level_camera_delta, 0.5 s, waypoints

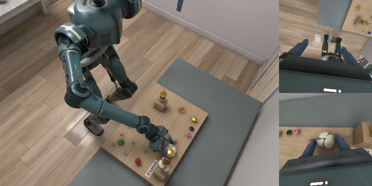R 221 1055 412, 67 71 -24, -34 0 -94, 65. L 265 662 985, 0 100 0, -57 0 -82, 110. Base. Camera 1118, 6 82 57, 100 -7 0

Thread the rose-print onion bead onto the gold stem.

R500502500500500500498 L500500500 B500500500
